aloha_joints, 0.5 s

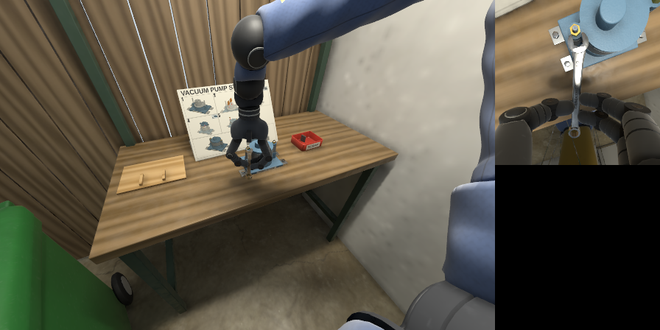R joints 137 32 -122 127 -63 29 -75, 586 -132 94, -2 -1 -100, -25 -97 2, 5, tips 0 -16 159, 15 11 161, -15 11 160. Torso joints 496. Base. Head -13 39. Camera 138 -24 473, 76 -17 -63, -22 -98 0
[2.392, 0.554, -2.138, 2.219, -1.107, 0.505, -1.308, 0.03, 0.000, -0.016, 0.159, 0.015, 0.011, 0.161, -0.015, 0.011, 0.160, 0.496, 0.000, 0.000, 0.000, -0.223, 0.680]

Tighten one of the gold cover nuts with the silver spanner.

[2.389, 0.551, -2.138, 2.212, -1.109, 0.505, -1.314, 0.00, 0.000, -0.006, 0.153, 0.015, 0.003, 0.156, -0.015, 0.003, 0.156, 0.496, 0.000, 0.000, 0.000, -0.222, 0.680]
